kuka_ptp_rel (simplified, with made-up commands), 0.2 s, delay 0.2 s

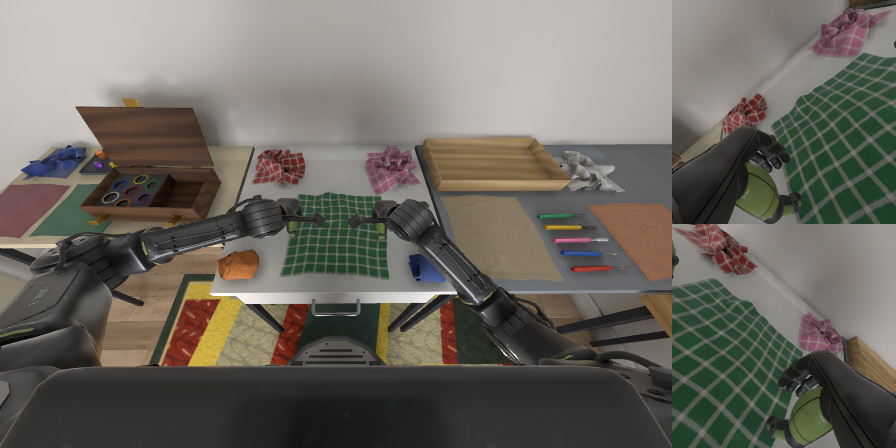R joints 23 25 -39 119 10 -89 43, 453 -122 822, 2 0 -100, 100 3 2, 40, tips 15 20 124, 21 74 125, 4 75 125, -13 75 122, -28 77 109. L joints 53 41 -77 118 24 -79 73, 459 116 825, 4 -1 -100, -100 5 -4, 40, tips 15 -19 125, 21 -74 125, 4 -74 125, -12 -75 122, -28 -77 109. Torso joints 400. Base. Head 0 55. Camera 95 0 1362, 57 0 -82, 0 -100 0

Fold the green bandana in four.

R: PTP_REL {A1 -0.01, A2 0.04, A3 0.04, A4 -0.06, A5 0.05, A6 0.09, A7 -0.03}
R: GRIP(40.2)
L: PTP_REL {A1 0.00, A2 -0.14, A3 -0.01, A4 -0.22, A5 -0.02, A6 0.07, A7 -0.05}
L: GRIP(39.5)
